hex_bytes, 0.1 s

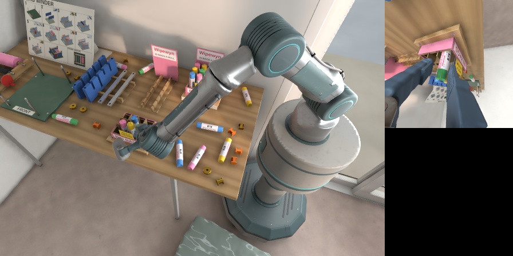R -186 718 497, -40 70 59, -85 -4 -53, 35. Base. Camera 827, 2 80 59, 100 -2 0

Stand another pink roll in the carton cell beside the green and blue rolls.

8367BB77F8727FA8719DD800800800
